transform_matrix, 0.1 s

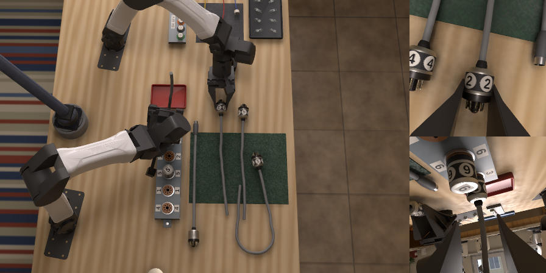R 302 6 901, -4 75 -65, -100 -2 3, 44. L 438 132 828, 8 -51 -85, -98 -17 1, 30. Camera 523 -541 2390, -7 34 -94, 98 19 0
right matrix: -0.009 -0.999 -0.039 0.302 -0.656 -0.023 0.755 0.006 -0.755 0.032 -0.655 0.901; gripper: 0.044
left matrix: 0.154 -0.985 0.081 0.438 -0.840 -0.174 -0.515 0.132 0.521 0.011 -0.854 0.828; gripper: 0.030

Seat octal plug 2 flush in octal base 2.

right matrix: -0.234 -0.970 0.061 0.300 -0.669 0.206 0.714 0.000 -0.706 0.126 -0.697 0.901
left matrix: 0.128 -0.989 0.079 0.436 -0.774 -0.149 -0.616 0.124 0.620 0.018 -0.784 0.862; gripper: 0.020
